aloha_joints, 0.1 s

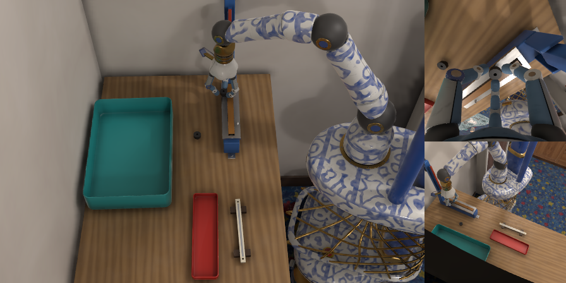R joints -6 27 -13 92 7 62 135, 546 -25 92, 1 0 -100, -80 -60 -1, 28, tips 0 -22 146, 19 11 146, -19 11 147. Torso joints 399. Camera 159 1132 1448, 21 -56 -80, -94 -33 -2
[-0.110, 0.469, -0.220, 1.602, 0.115, 1.074, 2.360, 0.20, 0.000, -0.022, 0.146, 0.019, 0.011, 0.146, -0.019, 0.011, 0.147, 0.399]

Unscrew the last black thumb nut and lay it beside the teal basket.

[-0.138, 0.473, -0.262, 1.603, 0.144, 1.074, 2.545, 0.20, 0.000, -0.022, 0.146, 0.018, 0.011, 0.146, -0.019, 0.011, 0.147, 0.399]
